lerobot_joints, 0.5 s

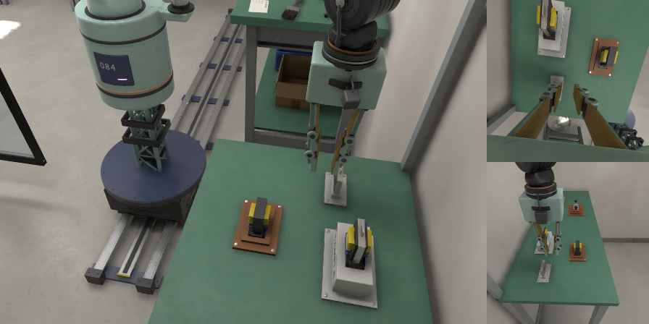R joints -52 49 80 0 51 52, 600 714 127, 0 0 -100, -1 -100 0, 32. Torso joints 155. Camera 1191 649 676, -70 -13 -70, -19 98 1
{"j1.pos": -51.5, "j2.pos": 49.0, "j3.pos": 79.9, "j4.pos": -0.5, "j5.pos": 51.1, "j6.pos": 52.3, "grip.pos": 18, "t1.pos": 155.3}

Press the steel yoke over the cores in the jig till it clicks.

{"j1.pos": -54.5, "j2.pos": 50.3, "j3.pos": 78.3, "j4.pos": 0.2, "j5.pos": 51.2, "j6.pos": 54.8, "grip.pos": 18, "t1.pos": 155.3}
